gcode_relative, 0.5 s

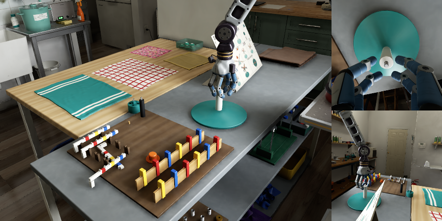R 637 198 973, -1 0 -100, -23 -97 0, 38, tips 19 -28 146, 18 26 147, -18 18 144, -18 -18 144. Base. Camera 77 1132 1499, 60 -63 -49, -74 -67 -4

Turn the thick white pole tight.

G91 G1 X6.0 Y-15.8 Z0.1 A0.5 B-0.6 C59.8 S37.7
M100 (thumb) -0.1 1.6 0.9
M100 (middle) 0.0 2.4 0.8
M100 (ring) 0.0 -1.7 0.8
